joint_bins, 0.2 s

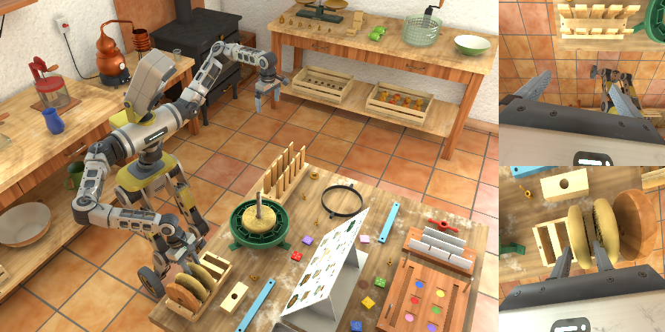R joints 92 45 -100 85 -98 64 30, 577 -238 129, 33 7 -94, 22 -98 0, 40. L joints 4 128 6 90 129 -98 4, 341 451 393, 0 0 -100, 0 -100 0, 110. Torso joints 408. Base. Camera 1323 -679 1358, -52 53 -67, 73 68 -3

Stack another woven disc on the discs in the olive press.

128 127 128 126 129 128 127 0 128 128 128 128 128 128 128 255 128 128 128 128
